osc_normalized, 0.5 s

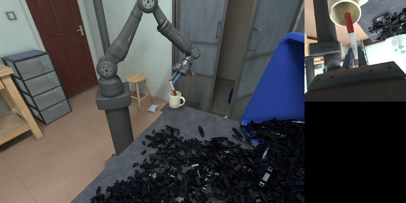R 116 384 908, 35 -69 -63, 89 45 0, 16. Camera 1006 122 1348, -84 12 -53, 17 98 -6

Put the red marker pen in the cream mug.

[-0.042, 0.077, -0.327, -0.005, -0.001, 0.000, 0.75]
